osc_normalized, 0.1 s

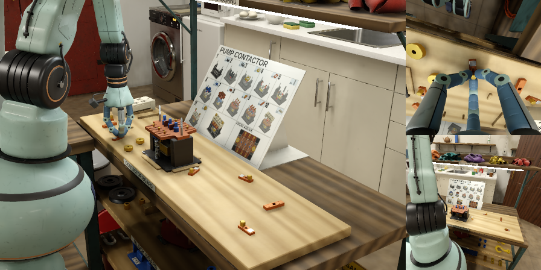R 258 241 45, 0 0 -100, 23 97 0, 6, tips 0 -11 146, 10 6 147, -9 5 146. Base. Camera -238 -1069 589, 48 79 -37, 86 -52 0

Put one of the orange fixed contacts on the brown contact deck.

[0.000, 0.000, 0.004, 0.000, 0.000, 0.000, 0.98, 0.000, 0.007, 0.000, -0.006, -0.006, -0.006, 0.000, 0.000, 0.000, 0.000, 0.000, 0.000]
